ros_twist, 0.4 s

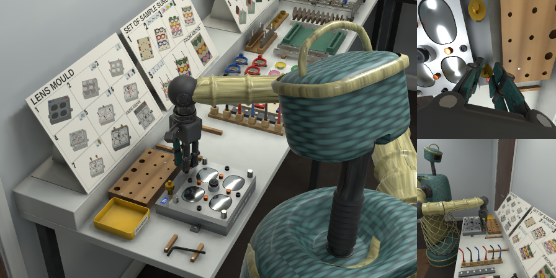R 792 -76 81, 0 0 -100, 98 22 0, 23. Base. Camera -404 477 1115, 72 -37 -59, -47 -88 -1

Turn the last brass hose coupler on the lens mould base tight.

twist: {linear: {x: -0.001, y: 0.000, z: 0.000}, angular: {x: 0.00, y: 0.00, z: -1.88}}
gripper: {position: 0.000}
cmd_vel: {linear: {x: 0.000, y: 0.000}, angular: {z: 0.000}}
